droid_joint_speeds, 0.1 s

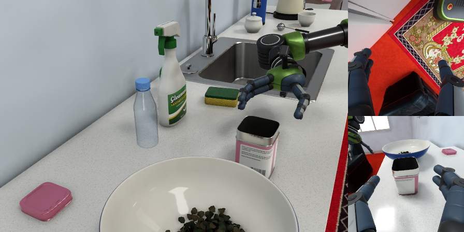R joints 16 -7 85 79 -96 -6, 503 -110 122, 73 65 -21, 67 -75 0, 107, tips 0 -63 145, 12 61 146, -12 61 146. L joints 18 38 38 -12 -114 -19, 567 399 38, 0 0 -100, -100 0 0, 126, tips 0 75 145, 12 -74 147, -12 -74 147. Torso joints 816. Camera 879 461 470, -24 -84 -49, -96 29 -4

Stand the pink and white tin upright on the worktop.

[0.07, -0.04, 0.08, -0.01, -0.07, 0.03, 0.15, 0.000, 0.000, 0.000, 0.000, 0.000, 0.000, 0.000, 0.000, 0.000, 0.00, 0.01, -0.02, 0.00, 0.01, 0.00, 0.00, 0.000, 0.000, 0.000, 0.000, 0.000, 0.000, 0.000, 0.000, 0.000, 0.000]
